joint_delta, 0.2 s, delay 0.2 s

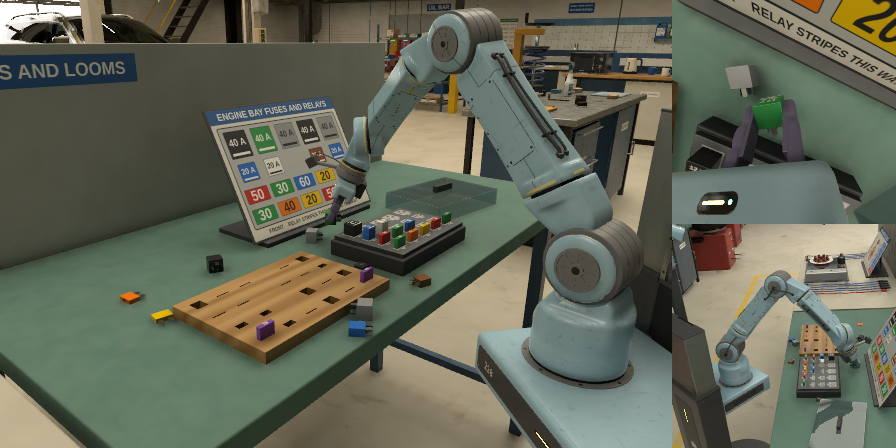R joints 56 34 -9 100 31 42 88, 382 -477 55, 40 -10 -91, -22 -97 1, 27. Torso joints 481. Base. Camera 576 676 429, -16 -93 -33, -99 17 0

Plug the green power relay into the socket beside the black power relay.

R493480595478362639293491 B500500500
